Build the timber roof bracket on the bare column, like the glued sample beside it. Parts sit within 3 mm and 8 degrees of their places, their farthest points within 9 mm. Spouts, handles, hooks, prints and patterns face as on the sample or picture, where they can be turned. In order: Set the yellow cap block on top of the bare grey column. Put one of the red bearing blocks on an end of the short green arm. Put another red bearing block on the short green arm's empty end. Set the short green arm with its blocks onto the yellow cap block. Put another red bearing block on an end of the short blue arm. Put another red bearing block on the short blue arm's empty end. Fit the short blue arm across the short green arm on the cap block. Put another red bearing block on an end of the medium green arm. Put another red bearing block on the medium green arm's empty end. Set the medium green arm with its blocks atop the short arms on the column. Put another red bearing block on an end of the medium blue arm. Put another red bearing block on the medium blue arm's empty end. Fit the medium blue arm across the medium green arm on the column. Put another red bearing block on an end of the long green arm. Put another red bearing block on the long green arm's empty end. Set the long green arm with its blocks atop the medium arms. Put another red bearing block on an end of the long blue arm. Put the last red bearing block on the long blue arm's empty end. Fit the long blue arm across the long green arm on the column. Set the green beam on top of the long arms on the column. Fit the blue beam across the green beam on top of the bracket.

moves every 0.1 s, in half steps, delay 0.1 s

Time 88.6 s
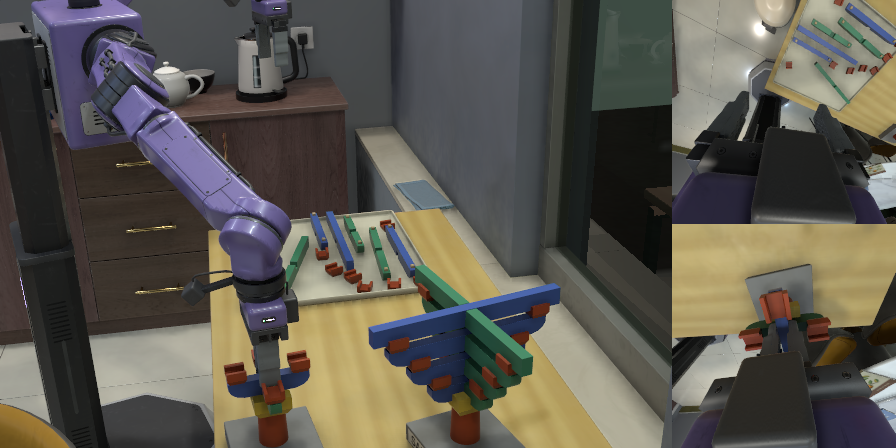C523 R472662499501600500525500403014e423577560 L465596710500600500540500409094e405533768

R502514500
R502500500
R502498500
hold
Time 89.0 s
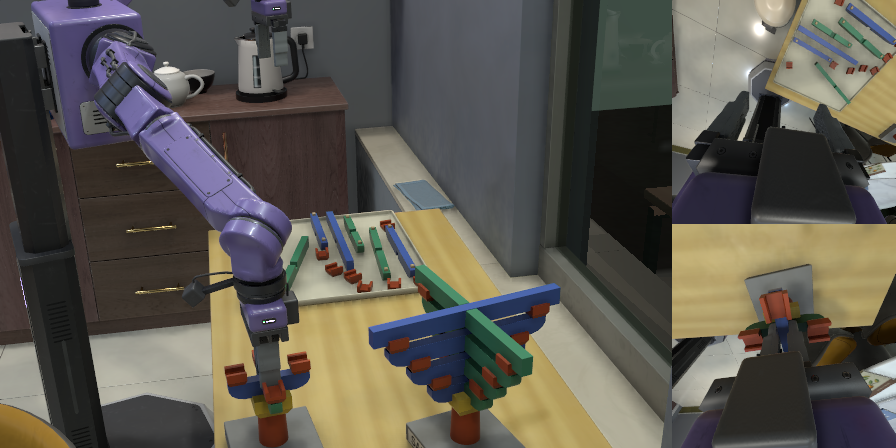C523 R472662499500600500525500403014e423577560 L465596710500600500540500409094e405533768

hold
hold
hold
hold
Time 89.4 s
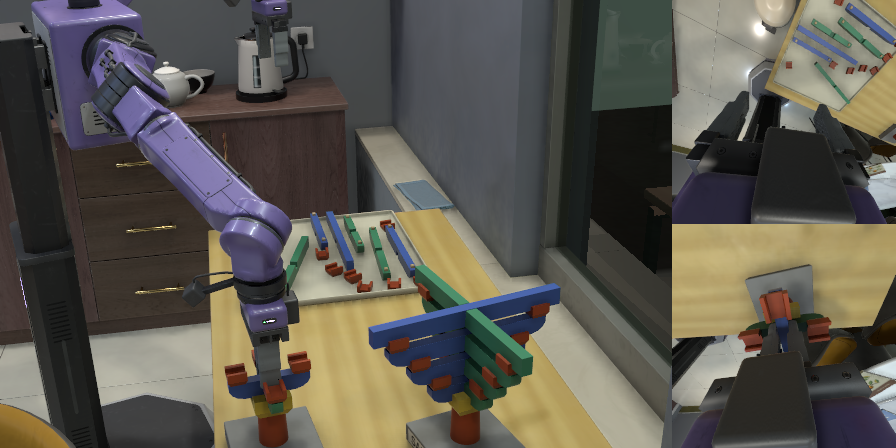C523 R472662499501600500525500403014e423577560 L465596710500600500540500409094e405533768

R500498500500500500510
R500498500500500500507
hold
hold
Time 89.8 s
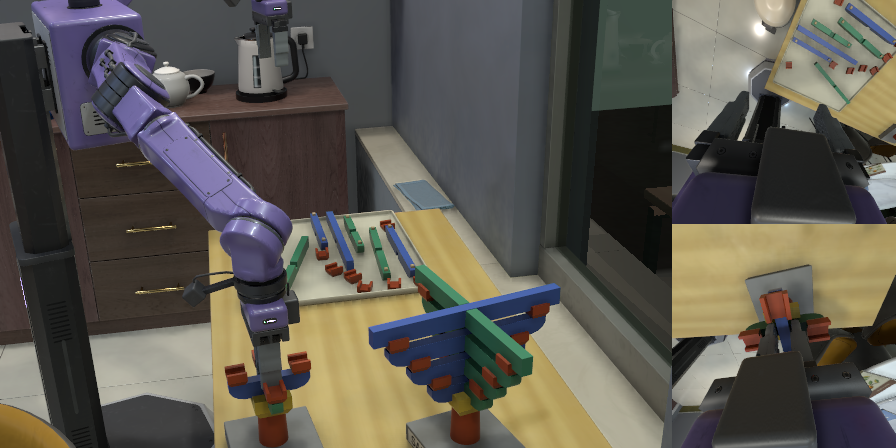C523 R472662499501600500525500403021e423577560 L465596710500600500540500409094e405533768

R500494502
R498484500
R498480500500500502500
hold
hold
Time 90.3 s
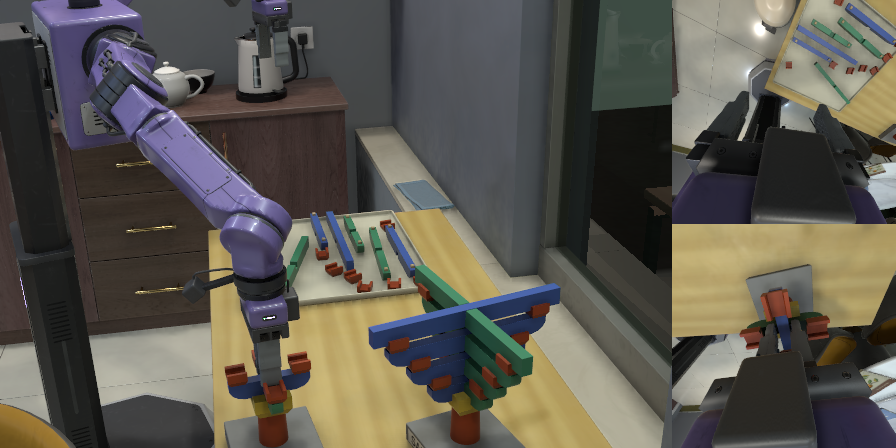C523 R472660499501600500525500403021e422576560 L465596710500600500540500409094e405533768

R500496500
hold
hold
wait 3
R498498502
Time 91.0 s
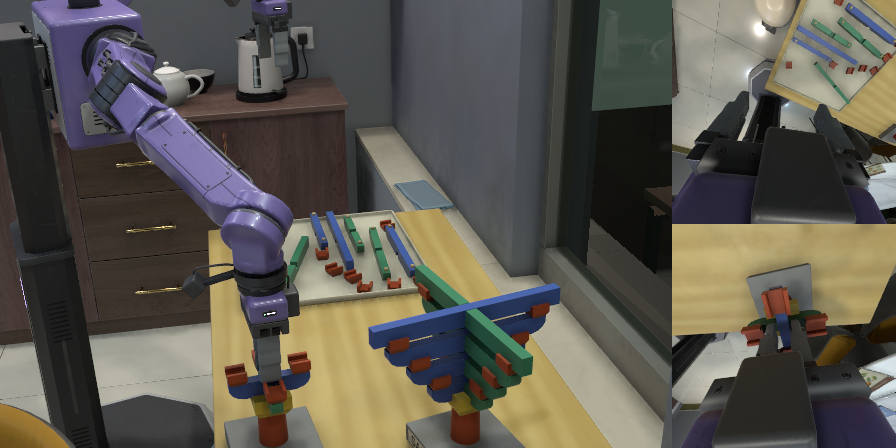C523 R472659499500600500525500403021e422576560 L465596710500600500540500409094e405533768

hold
hold
hold
R500500500
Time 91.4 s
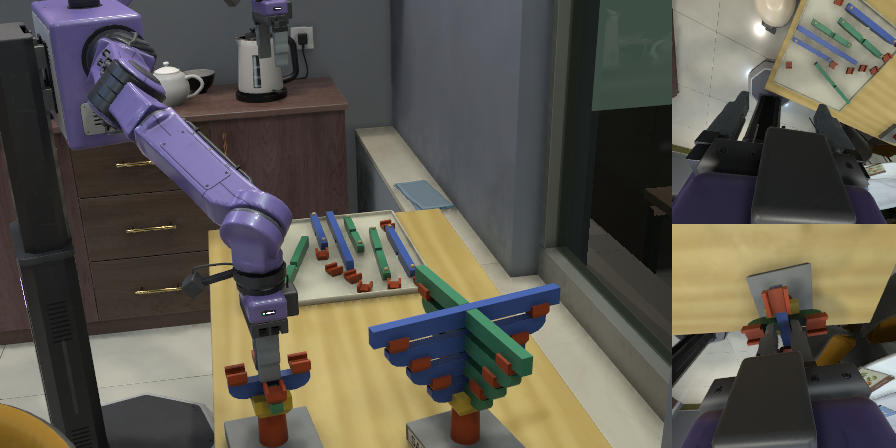C523 R472659499500600500525500403021e421575560 L465596710500600500540500409094e405533768

hold
R500500500500500500479
hold
hold
hold
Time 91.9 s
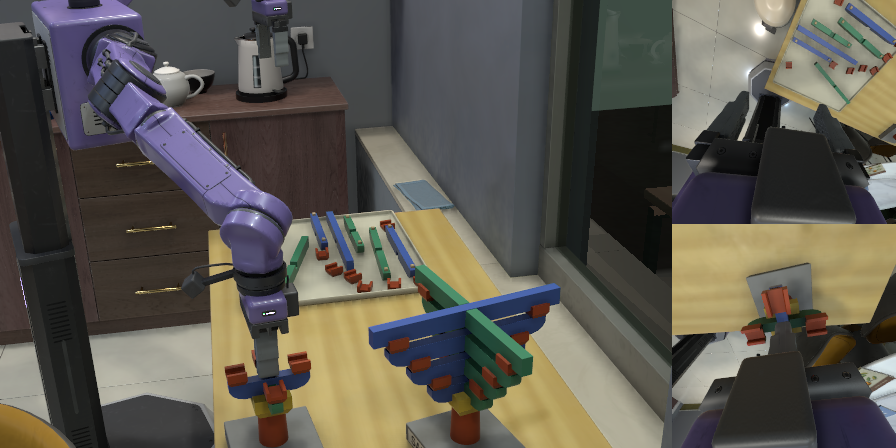C523 R472659499500600500525500403000e422576560 L465596710500600500540500409094e405533768

R500500500
R500506500
R500514500
R500520500
R500522500
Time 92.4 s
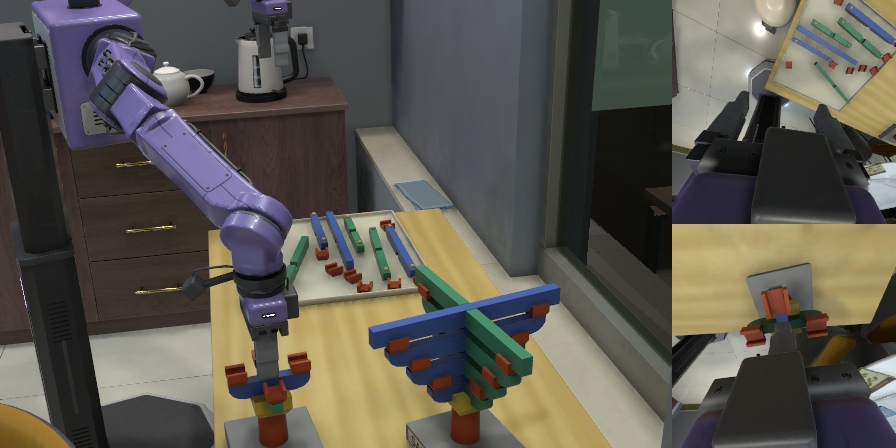C523 R472661499500600500525500403000e422576560 L465596710500600500540500409094e405533768

R500524500
R502526498
R502526498
R502532498
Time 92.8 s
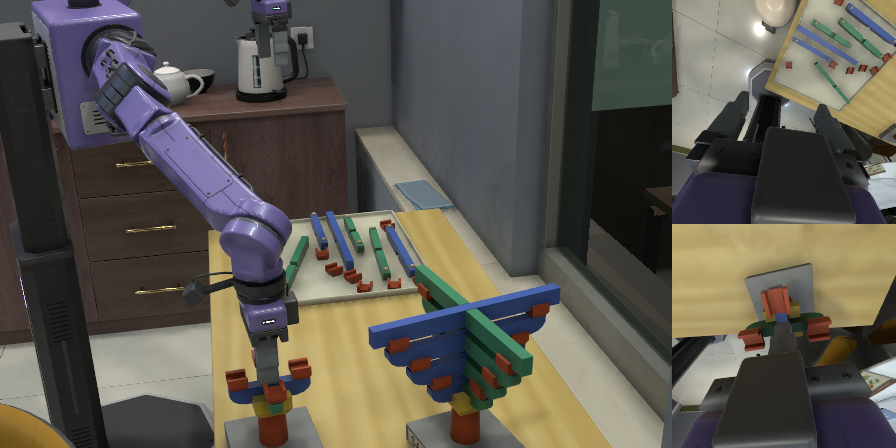C523 R472662499500600500525500403000e424577560 L465596710500600500540500409094e405532768

R502526498
R502518498
R502508500
R500502500
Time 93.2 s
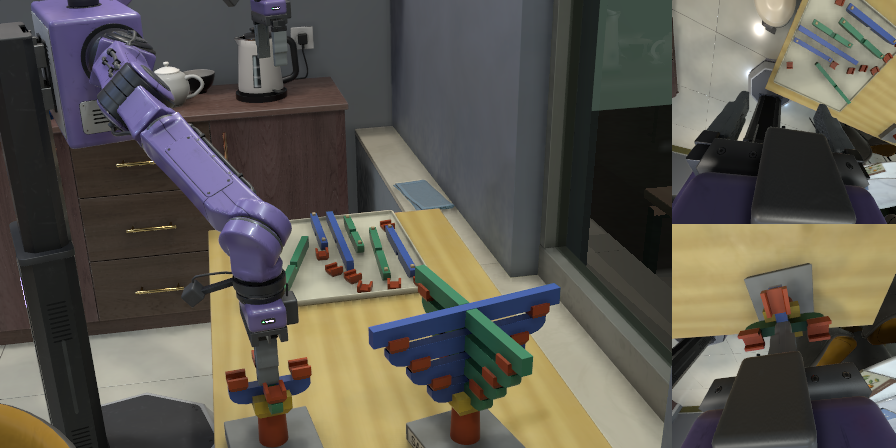C523 R472662499500600500525500403000e425578561 L464596711500600500540500409094e405533768

R500500500
hold
hold
hold
hold
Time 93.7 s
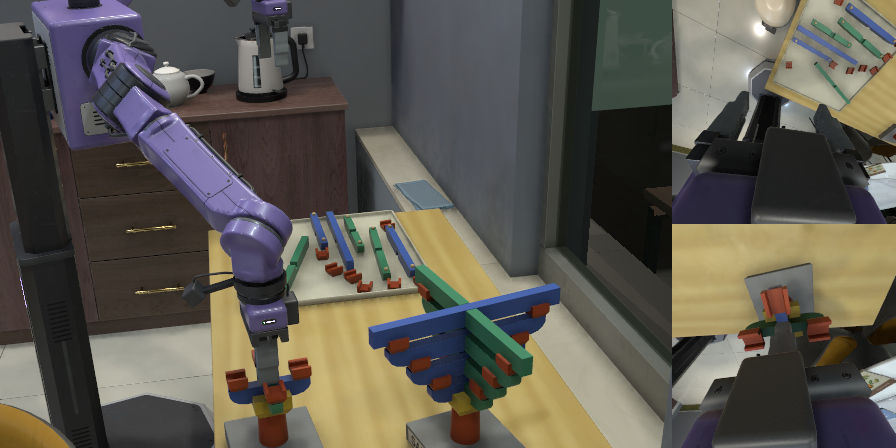C523 R472662499500600500525500403000e423577560 L465596710500600500540500409094e405533768

R500478500500500500535
R501456506
R508438532500504500500
R517434567500508500500
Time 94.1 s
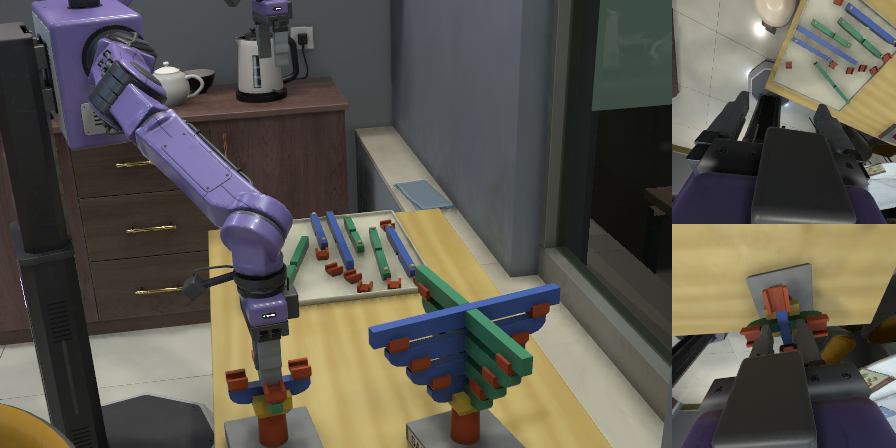C523 R472659499500600500525500403035e422576560 L465596710500600500540500409094e405533768

R529450602500512500500
R537472622500514500500
R543494635500514500500
R544508639500514500500
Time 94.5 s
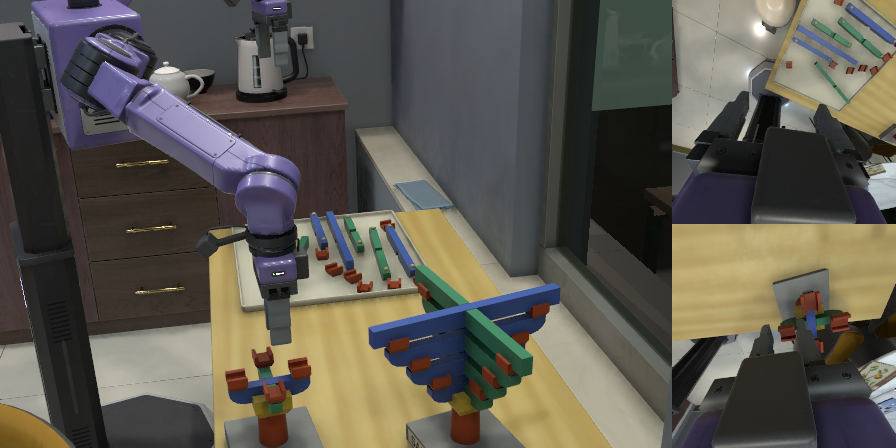C523 R476652514500600499519499402035e413567559 L465596710500600500540500409094e405533768

R542518639502516500500
R540522638502516500500
R540526638502516500500
R540528638500514500500
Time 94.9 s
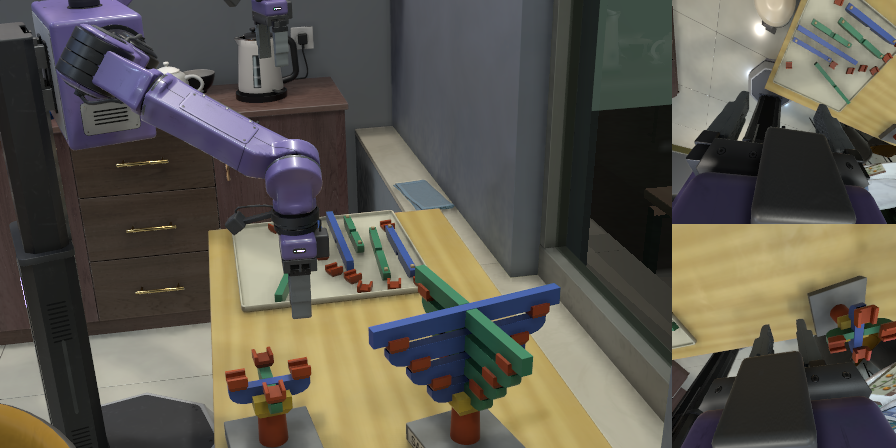C523 R483654536500600499511499401035e412562560 L465596710500600500540500409094e405533768

R540530638500514500500
R540532636500514500500
R540534636502516498500
R540536636502516498500
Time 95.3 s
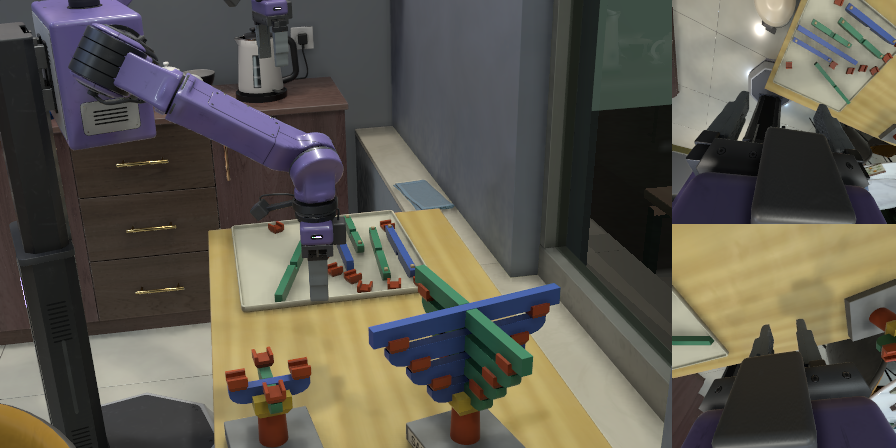C523 R490659558500600499503499400035e416562561 L465596710500600500540500409094e405533768

R541536634502516498500
R539538634500516500500
R541540634500516500500
R541542634500514500500
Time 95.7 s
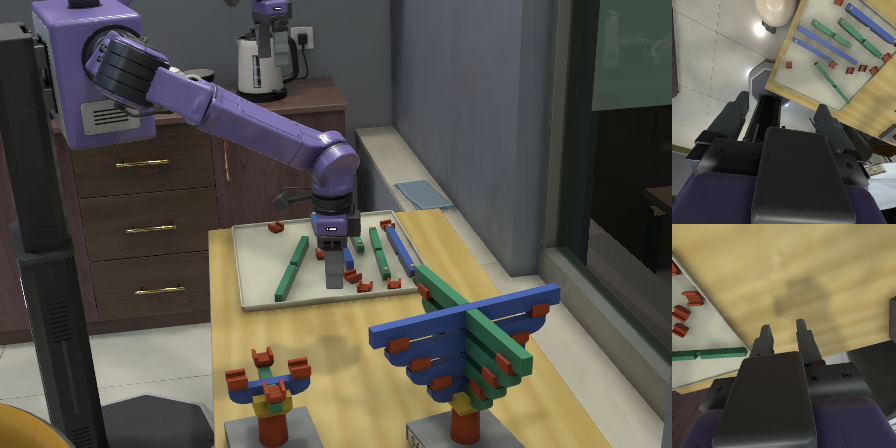C523 R496665579500600500494500400035e424567561 L465596710500600500540500409094e405533768

R539542632500514500500
R539544632500514498500
R539548630500516498500
R538550628500514498500
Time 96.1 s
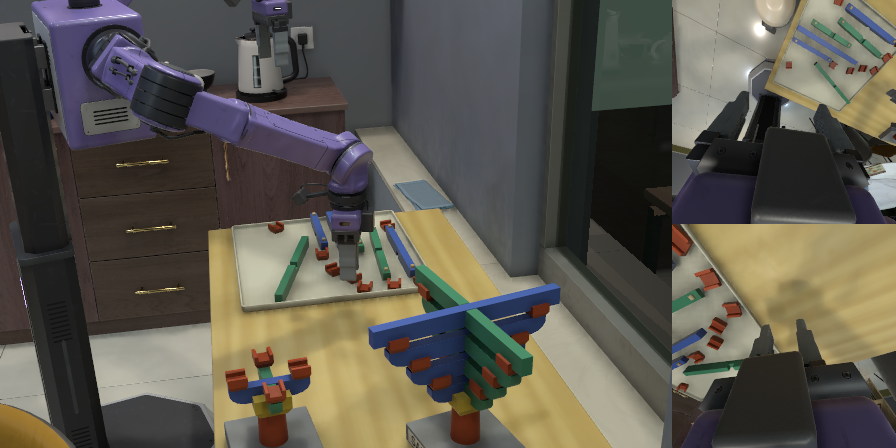C523 R503672600500600500486500401035e435578565 L465596710500600500540500409094e405533768

R535550613500512500500
R526546593500510500500
R520538565e534548533
R511528539e520534522
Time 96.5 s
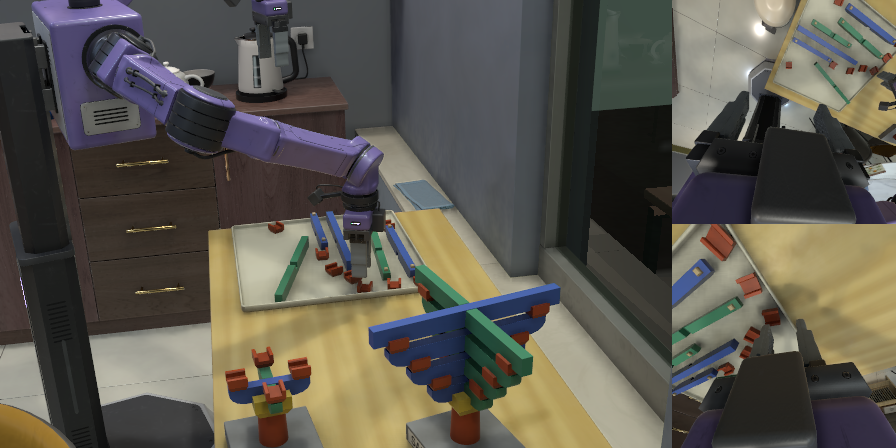C523 R508680617500600500479500402035e446589572 L465596710500600500540500409094e405533768

R504518519500502498500
hold
hold
hold
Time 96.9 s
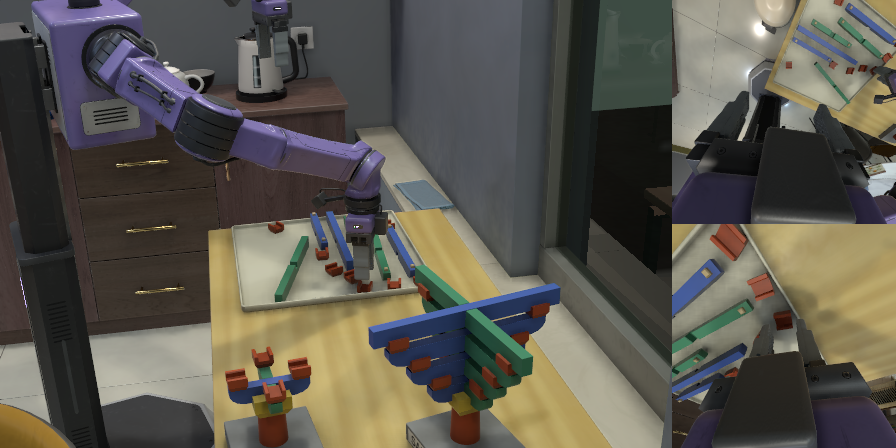C523 R509683621500600500478500403035e448593574 L465596710500600500540500409094e405532768

hold
R500514500
R500526500
R498534500
R500530500
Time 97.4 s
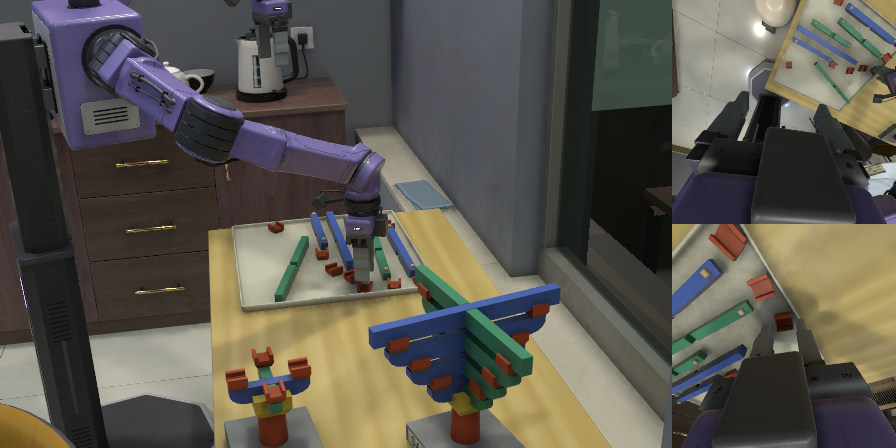C523 R509684621500600500478500402035e448594575 L465596710500600500540500409094e405532768

R500522500
R500516502
R500510500
R500506500
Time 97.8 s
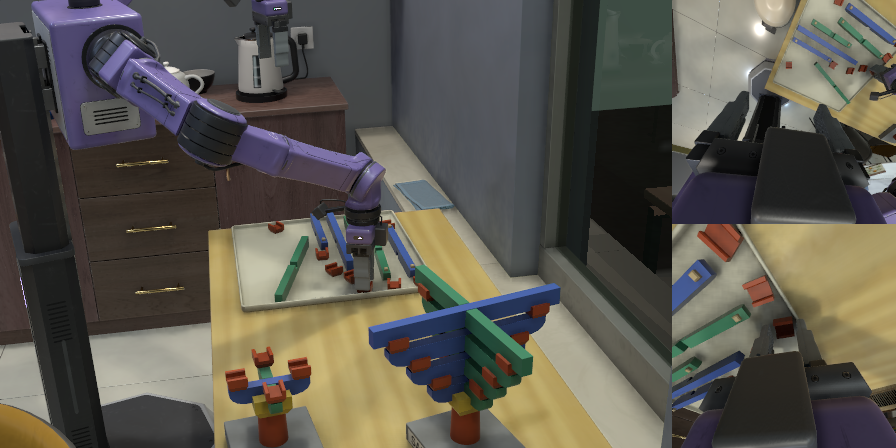C523 R509688621500600500478500402035e449595576 L465596710500600500540500409094e405532768

hold
hold
hold
R498500500500500500465
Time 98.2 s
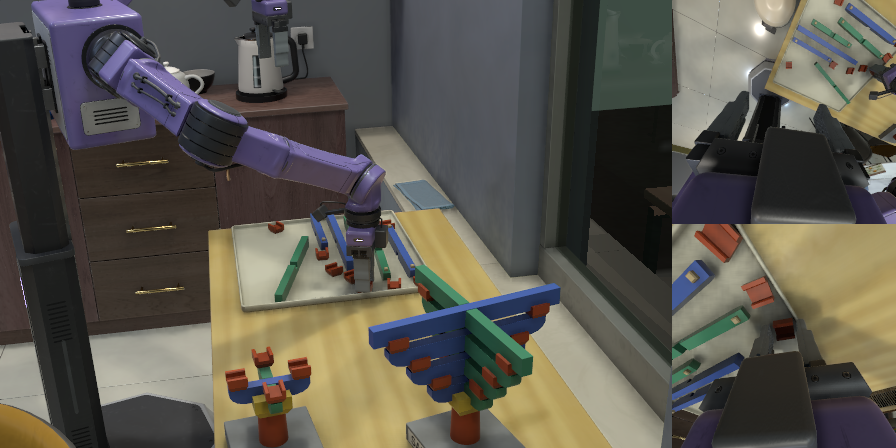C523 R509689621500600500478500402035e449596576 L465596710500600500540500409094e405532768

hold
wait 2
R500498500
R500484502
R500468508
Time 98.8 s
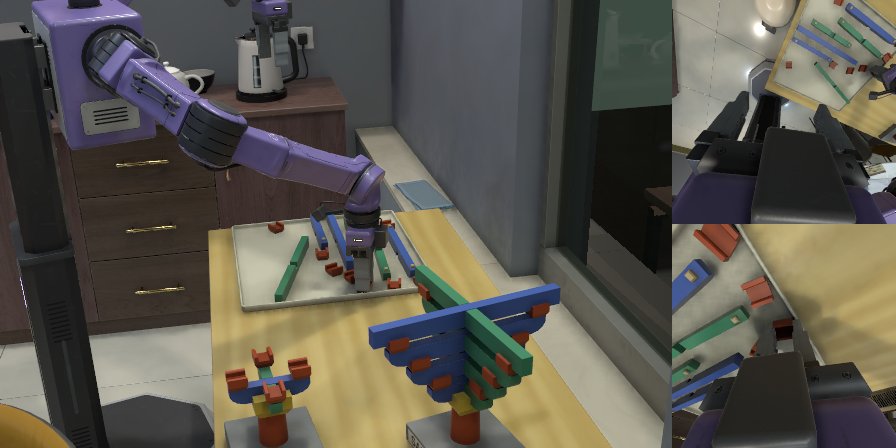C523 R509689621500600500478500402026e449596576 L465596710500600500540500409094e405532768

R499446526500494500500
R499432549500488500500
R497428577500480502500
R498434602500476502500e527514528
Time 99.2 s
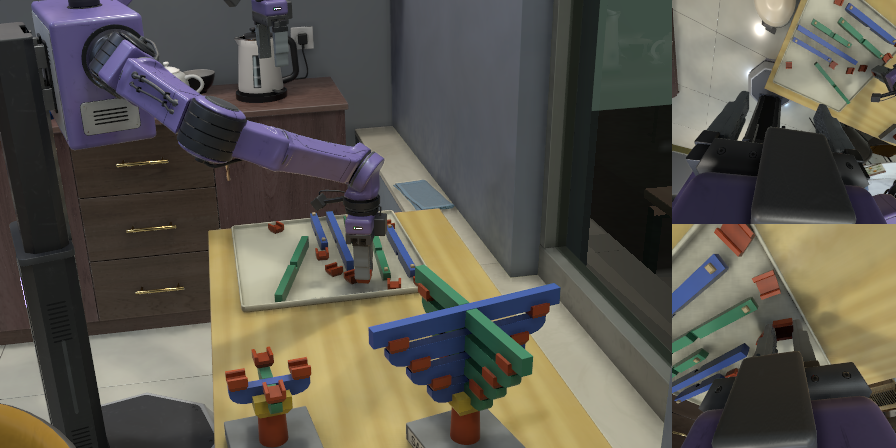C523 R509683624501600500480500402026e449594575 L465596710500600500540500409094e405532768

R498448622500472500500e538530544
R498464632500468500500e544538558
R497480636500466500500e549542571
R498492634500466500500e550540579
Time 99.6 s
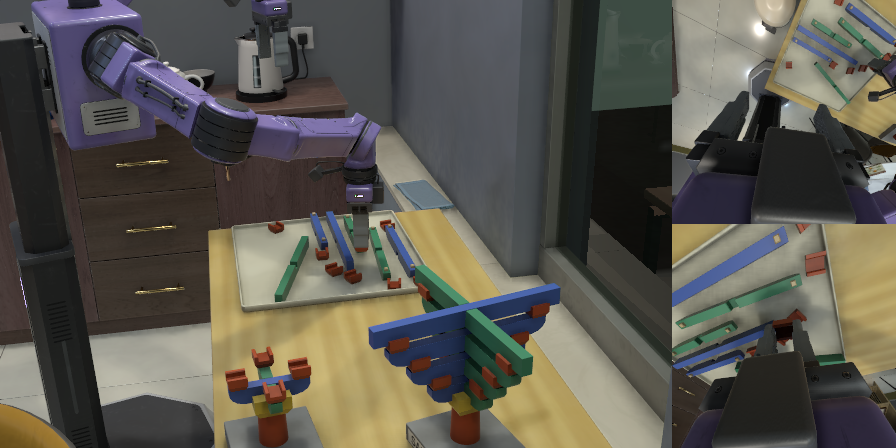C523 R509674641500600500494500400026e454597581 L465596710500600500540500409094e405533768

R497506620500472500500e542538576
R497516599500476498500
R497522569502484498500
R498522540
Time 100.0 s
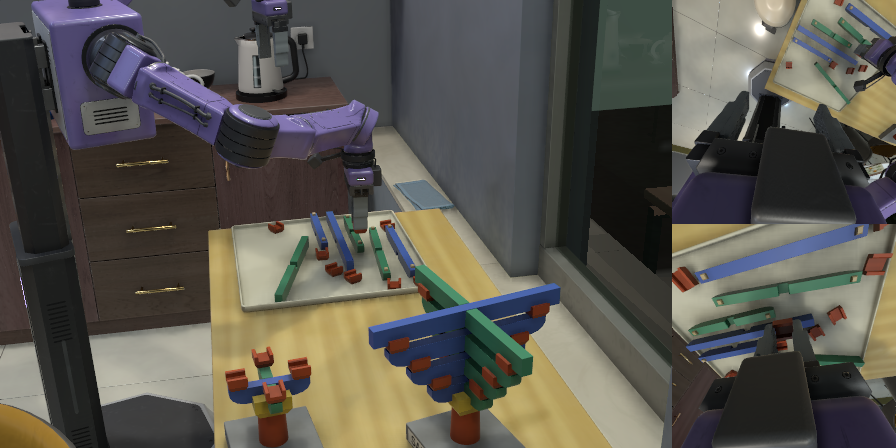C523 R508673661500600500511500401026e462603593 L465596710500600500540500409094e405532768

R498518518500496500500
R499510506500498500500
hold
hold
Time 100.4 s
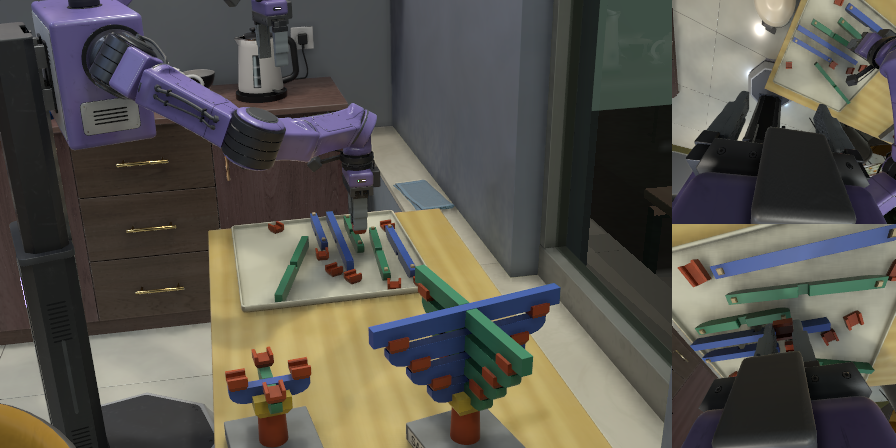C523 R508677666500600500515500401026e463605597 L465596710500600500540500409094e405532768

hold
R500514500
R500528500
R500536502
